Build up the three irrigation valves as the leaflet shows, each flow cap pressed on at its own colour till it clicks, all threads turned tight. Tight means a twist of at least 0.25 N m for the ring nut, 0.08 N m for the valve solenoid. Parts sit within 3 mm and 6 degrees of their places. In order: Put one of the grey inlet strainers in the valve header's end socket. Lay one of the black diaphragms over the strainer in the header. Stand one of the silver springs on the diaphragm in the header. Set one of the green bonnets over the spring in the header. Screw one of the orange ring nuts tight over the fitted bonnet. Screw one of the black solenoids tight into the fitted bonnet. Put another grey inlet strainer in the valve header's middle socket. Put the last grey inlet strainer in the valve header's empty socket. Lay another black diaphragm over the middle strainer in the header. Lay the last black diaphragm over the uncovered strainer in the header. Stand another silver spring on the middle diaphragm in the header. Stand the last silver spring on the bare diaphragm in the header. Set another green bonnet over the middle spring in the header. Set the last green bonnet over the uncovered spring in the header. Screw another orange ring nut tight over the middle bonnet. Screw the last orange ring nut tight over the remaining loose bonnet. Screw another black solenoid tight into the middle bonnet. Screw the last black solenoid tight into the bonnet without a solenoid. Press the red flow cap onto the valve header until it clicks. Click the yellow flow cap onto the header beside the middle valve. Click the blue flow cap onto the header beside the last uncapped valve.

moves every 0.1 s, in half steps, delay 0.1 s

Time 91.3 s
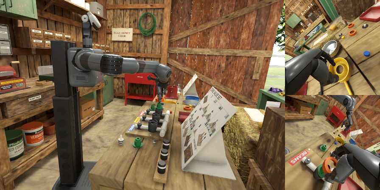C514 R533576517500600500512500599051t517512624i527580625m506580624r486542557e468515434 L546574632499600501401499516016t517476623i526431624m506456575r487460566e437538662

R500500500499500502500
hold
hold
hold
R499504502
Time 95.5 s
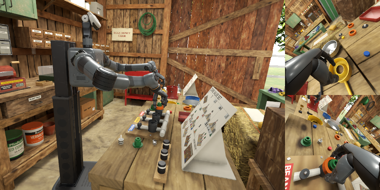C514 R533588518499600501581500559052t516511623i526579625m506579624r486543556e461531430 L546574632499600501401499516016t517476623i526431624m506456575r487460566e437538662

hold
R509498510498500499500t502509500i500496500m500496500
R518500519t499500500i500499500m500499500
R512500536t500501500i500502500m500502500
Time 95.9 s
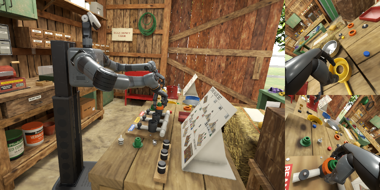C514 R534588519499600500581501559055t516505623i526576625m506577624r486543556e462531432 L546574631500600501401500516016t517476623i526431624m506456575r487460566e437538662

R506500553t501504500i500505500m500505500
R519500558t502507500i500505500m500505500 L502504505
R539500546t499507500i500504500m500504500
R554500522t497504500i501507500m500507500r500498504
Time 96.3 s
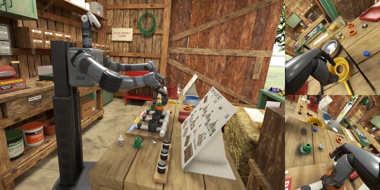C514 R537588531499600500581501559062t520503623i527582625m506582624r486543556e469535439 L546574632500600501401500516016t517476623i526431624m506456575r487460566e436538662

R559500496t496502500r500497506 L503500497
R551500470t494501500r500497507
R537502450t493499500r500499506 L502498494
R514504437t492494500r500500504 L501498492
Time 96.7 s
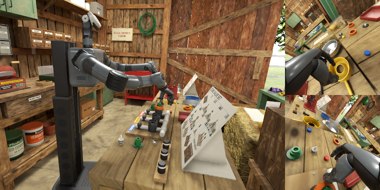C514 R548587528499600500581500559058t519513624i527587625m506588624r487540564e472534442 L546575633499600501401499516016t517476623i526431624m506456575r487460566e436538662

R489506436t494490500
R463506450t497486500r500500501
R446504472t502484499r500500501
R442502500t505486499 L495498502
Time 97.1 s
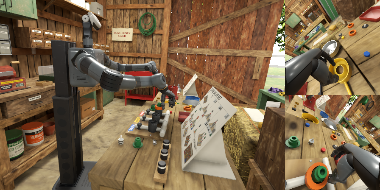C514 R543588517500600500581500559066t509505623i527587625m506588624r487540566e464532434 L547574631499600501401499517016t517476623i526431624m506456575r487460566e437538662

R448502526t507492499e489500490 L495500507
R467502545t507497500 L499502508
R487500553t507502501 L500500506
R511500553500500500500t505505501 L501500503
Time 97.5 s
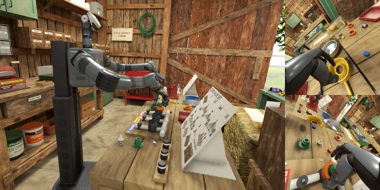C514 R535588525499600500581500559077t517495622i527587625m506588624r487540567e465534435 L546574632500600501401499517016t517476623i526431624m506456575r487460566e437538662

R533500544t503508501
R549500524t500509501
R556500497t497509500 L503502497
R551502472t495508500
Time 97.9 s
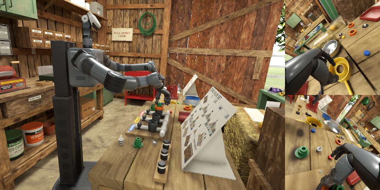C514 R543588532499600500581501559068t525503624i527587625m506588624r487540567e472535443 L546574633500600501401500516016t517476623i526431624m506456575r487460566e436538662

R539502450t494504500
R514504437t492498500 L500496494
R490504435t492492500 L500496494
R463506448t493486500
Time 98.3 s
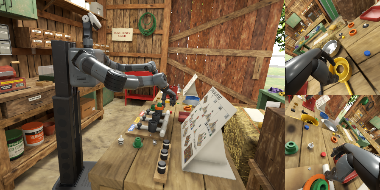C514 R548588521500600500581500559052t516520623i527587625m506588624r487540567e469533438 L547575632499600501401499516016t517476623i526431624m506456575r487460566e437538662

R445508469t497482500
R441506500t502482500 L496498501
R447502528t505488499e488502491 L496500505
R466500547t508494500e507506509 L497502508
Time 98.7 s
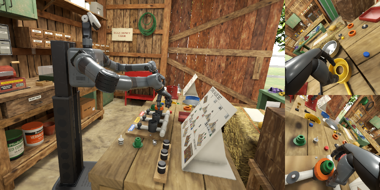C514 R537588519500600500581500559074t510498622i527587625m506588624r487540567e463533433 L546574631500600501401499517016t517476623i526431624m506456575r487460566e437538662

R487502555t508500500 L500502506
R510502555t507504501
R533502544t504508501
R549500522t501509501
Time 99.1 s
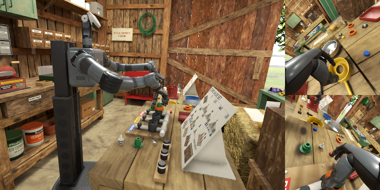C514 R538589530499600500581500559075t521496623i527587625m506588624r487540567e469536440 L546574632500600501401500516016t517476623i526431624m506456575r487460566e436538662

R556500497t497509500 L503500499
R551500472t496508500 L501500496
R539502452t494504500
R514504437t492498500 L501498492
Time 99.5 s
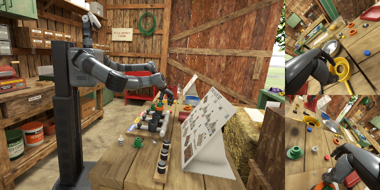C514 R548588528500600500581500559058t523513623i527587625m506588624r487540567e472535442 L546575633499600501401499516016t517476623i526431624m506456575r487460566e436538662

R490506435t491493500
R464508447t492486500
R444506467t497481500
R429500491t502481500e465490466
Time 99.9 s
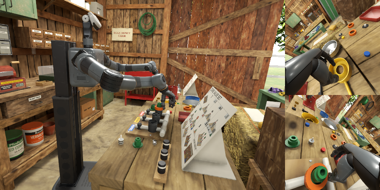C514 R541589516500600500581500559066t510506623i527587625m506588624r487540567e464533434 L547574631499600501401499517016t517476623i526431624m506456575r487460566e437538662

R428494512t505487500 L496498505
R455496511t505494500
R486500503t504504500 L500502506
Rt503507501
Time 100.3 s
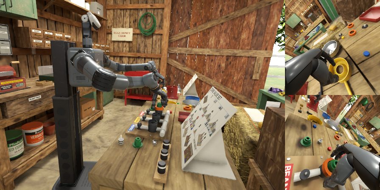C514 R533588518500600500581500559073t515498623i527587625m506588624r487540567e460532430 L546574632500600501401499516016t517476623i526431624m506456575r487460566e437538662

Rt501507501 L501500498
R499500497
Rt500502500
R500500500t500504500i499494500m500494500 L501500498
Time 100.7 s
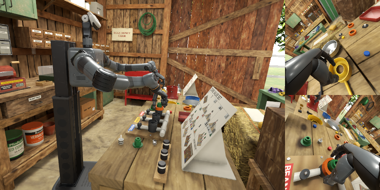C514 R533588518500600500581500559066t517505624i527587625m506588624r487540567e460532430 L546574632500600501401499516016t517476623i526431624m506456575r487460566e436538662

R500502500t500510500i499489500m500489500 L501500498
Rt500511500i499489500m500489500
R500504500t500509500i500495500m500495500
Rt501503500i500499500m500499500
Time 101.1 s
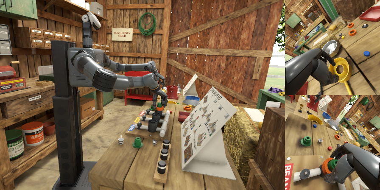C514 R533588518500600500581500559053t516510624i526579625m506580625r487540567e460532430 L546574632499600501401499516016t517476623i526431624m506456575r487460566e437538662

Rt501512499i500495499m500495498r500500498
R501504498500508500500t502521497i499490498m500490497r500500497
R501504498500524500500t502524496i499489498m500489497
R500502500500542500500t502525496i499487498m500487497r500500497
